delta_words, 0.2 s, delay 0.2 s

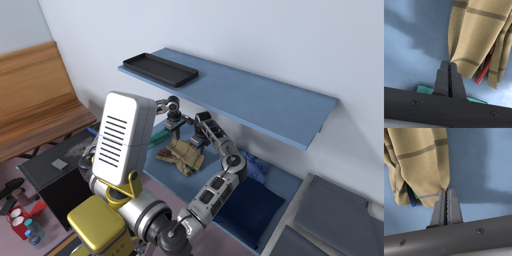R 21 806 813, -6 100 5, 65 0 76, 2. L -100 805 923, 3 100 -3, -65 0 -76, 2. Base. Camera 873, -2 63 78, 100 3 0

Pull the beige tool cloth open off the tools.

R right 11 down 8 away 12 tipaway 0 close 2 L right 12 down 9 away 12 open 3 B500500500
